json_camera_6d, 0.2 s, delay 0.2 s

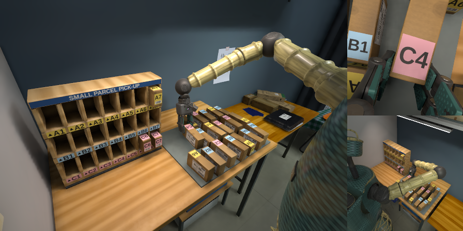R 69 70 948, 8 95 31, -88 21 -43, 43. Base. Camera 649, 4 -86 -51
{"arm": {"position": [0.069, 0.070, 0.948], "rotation": [0.475, 0.234, -0.849, -0.876, 0.215, -0.431], "gripper": 0.043}, "base": [0.000, 0.000, 0.000]}

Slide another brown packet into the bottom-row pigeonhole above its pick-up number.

{"arm": {"position": [0.066, 0.030, 0.895], "rotation": [0.191, 0.278, -0.941, -0.981, 0.067, -0.180], "gripper": 0.041}, "base": [0.000, 0.000, 0.000]}
